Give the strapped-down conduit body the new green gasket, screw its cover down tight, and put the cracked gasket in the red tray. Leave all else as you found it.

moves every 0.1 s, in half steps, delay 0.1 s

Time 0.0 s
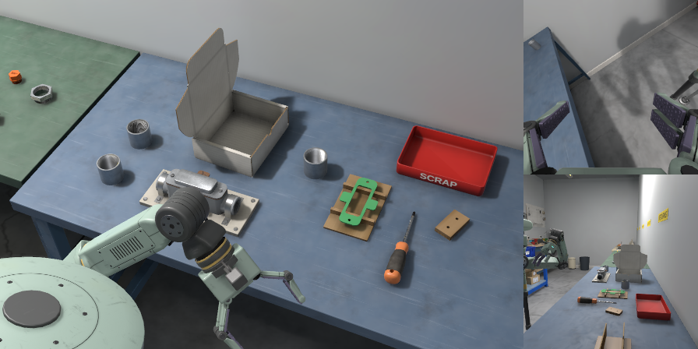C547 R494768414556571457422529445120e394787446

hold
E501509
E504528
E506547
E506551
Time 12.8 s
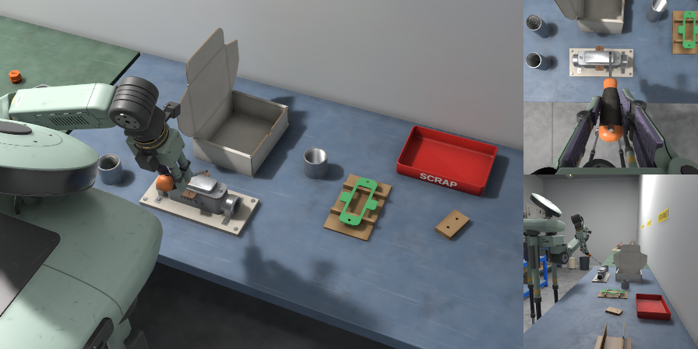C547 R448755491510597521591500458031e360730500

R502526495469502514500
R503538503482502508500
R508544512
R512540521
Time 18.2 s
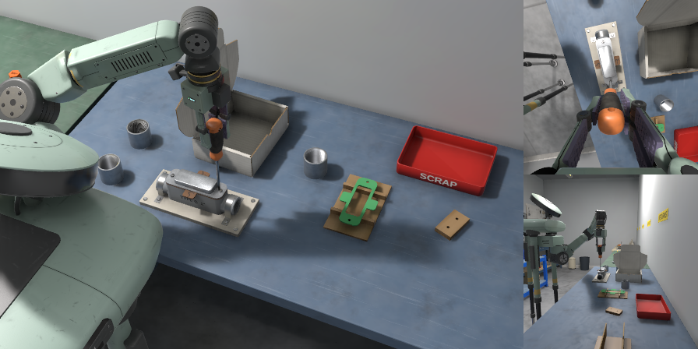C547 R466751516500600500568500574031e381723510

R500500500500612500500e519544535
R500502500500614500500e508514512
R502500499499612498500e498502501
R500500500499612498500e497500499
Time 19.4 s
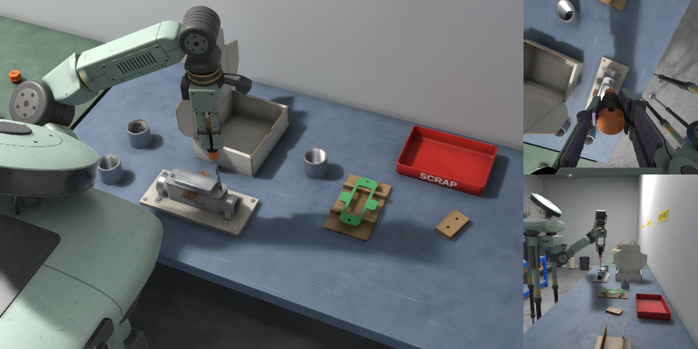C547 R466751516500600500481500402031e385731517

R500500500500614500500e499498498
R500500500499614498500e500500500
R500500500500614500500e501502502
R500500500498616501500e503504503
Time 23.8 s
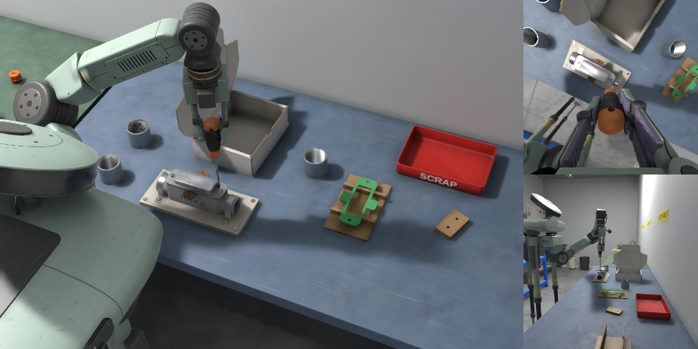C547 R466750516500600500600500495031e386732518

R500500500500618500500e497498499
R500500500499618498500e497500499
R500500500499614498500e497500499
R500500500500616500500e500500500
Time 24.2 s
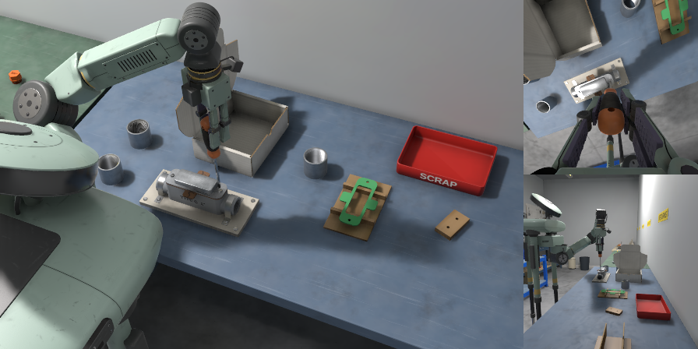C547 R466750516500600500559500420031e386732518

R500500500500618500500e500500500
R500500500500616500500e500500500
R500498500499614498500e500500500
R500498500499616498500e497500499
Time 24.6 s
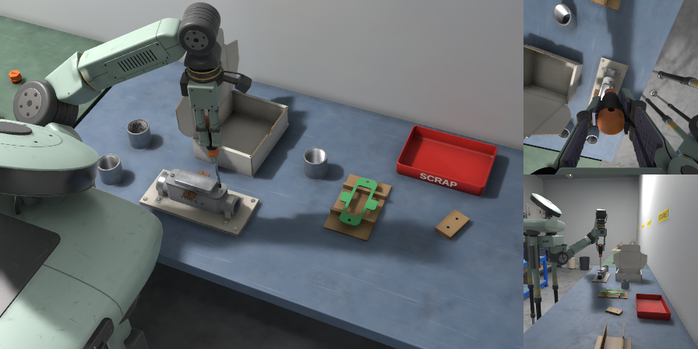C547 R466750516500600500465500406031e386732518

R500500500500616500500e499498498
R500500500502616499500e500500500
R500500500500616500500e500500500
R500500500500618500500e500500500
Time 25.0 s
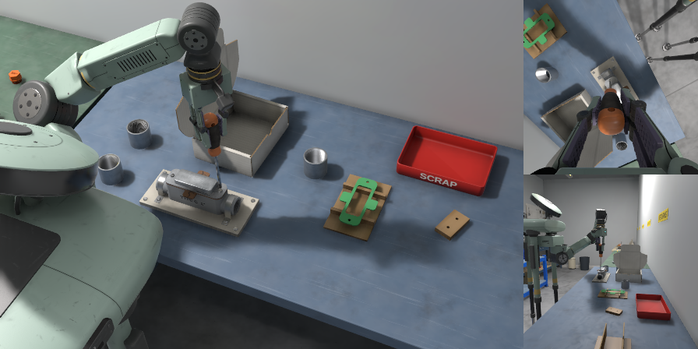C547 R466750516500600500409500458031e386732518

R502500499500616500500e500500500
R502500499500618500500e500500500
R500500500500616500500e497500499
R500500500500616500500e497500499
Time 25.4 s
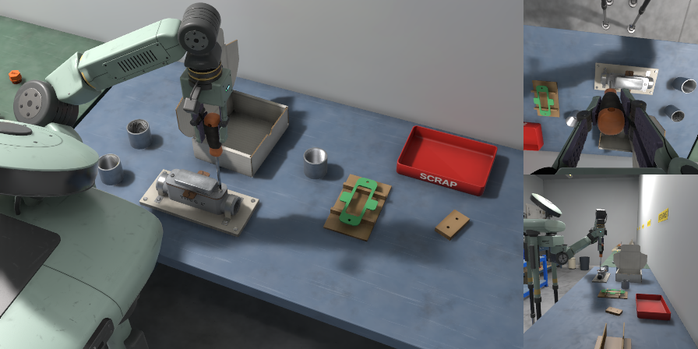C547 R466750516500600500410500544031e386732518

R499498498500608500500e497500499
R500498500500566500500e498500501
R500500500
R500500500500504500500
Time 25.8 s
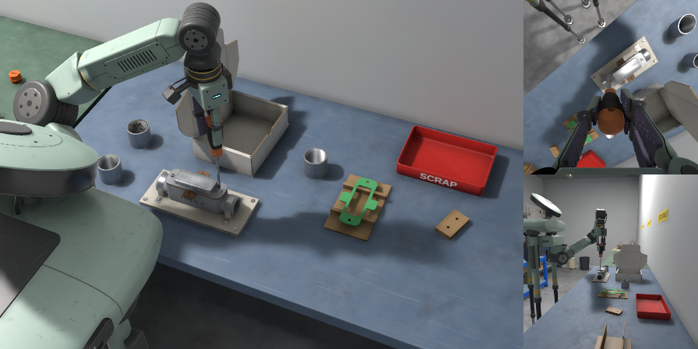C547 R466750516500600500453500588031e386732518

hold
hold
R500500500
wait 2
R500506504
R502512508
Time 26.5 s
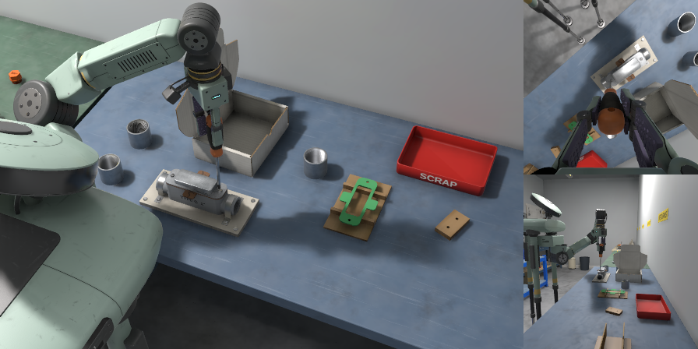C547 R466750516500600500454500589031e386732518

R501514506
R501514502500492500500
R498510501500452500500e482478480
R498510501500408500500e473452460
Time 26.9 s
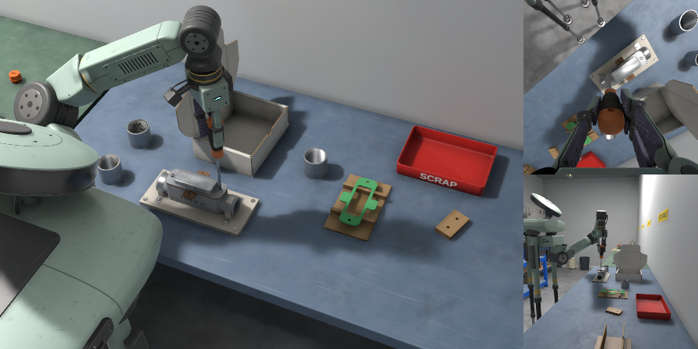C547 R466752517500600500447500585031e384731517

R498510501498390501500e473444451
R498510501498386501500e482464466
R497510499498384501500e494494492
R499510498498382501500e497506503
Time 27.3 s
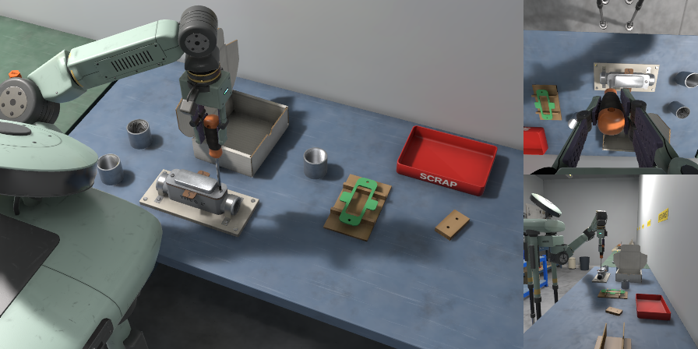C547 R465752517500600500402500519031e381723510

R499510498498386501500e499504503
R499510498498382501500e498504501
R499508498498382501500e497502499
R499508498500384500500e497498497
